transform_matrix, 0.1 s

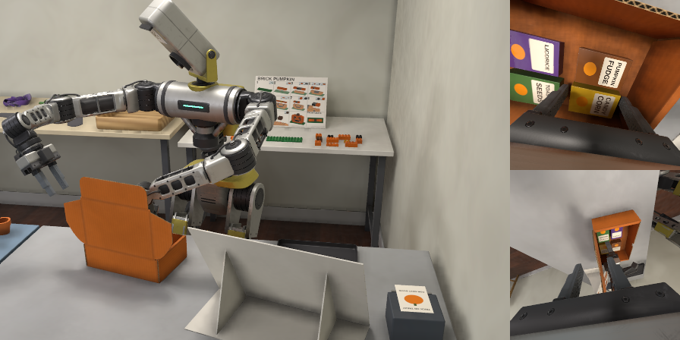R 543 -211 247, -2 55 -84, -100 -4 -1, 45. L 482 32 30, 7 0 -100, -2 100 0, 93. Base. Camera 1627 872 853, -86 -37 -36, -39 92 0
right matrix: 0.039 -0.999 -0.019 0.543 -0.837 -0.043 0.545 -0.211 -0.545 -0.006 -0.838 0.247; gripper: 0.045
left matrix: -0.997 -0.021 0.070 0.482 -0.021 1.000 0.002 0.032 -0.070 0.001 -0.998 0.030; gripper: 0.093
base: 0.000 0.000 0.000

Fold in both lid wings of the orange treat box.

right matrix: 0.039 -0.999 -0.019 0.543 -0.837 -0.043 0.545 -0.211 -0.546 -0.006 -0.838 0.247
left matrix: -0.997 -0.022 0.070 0.482 -0.022 1.000 0.002 0.032 -0.070 0.001 -0.998 0.032; gripper: 0.099
